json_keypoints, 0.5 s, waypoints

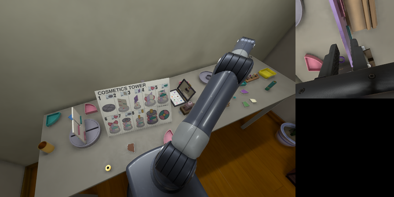R 374 -562 209, 1 0 -100, -100 10 -1, 22. Base. Camera 10 122 760, 57 -24 -78, -39 -92 0
{"arm": {"points": [373.2, -562.7, 328.7, 394.8, -564.5, 208.8, 353.3, -560.4, 208.5]}, "base": [0.0, 0.0, 0.000]}

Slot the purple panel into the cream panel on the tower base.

{"arm": {"points": [373.5, -562.6, 284.1, 395.2, -564.5, 164.3, 353.7, -560.4, 164.0]}}
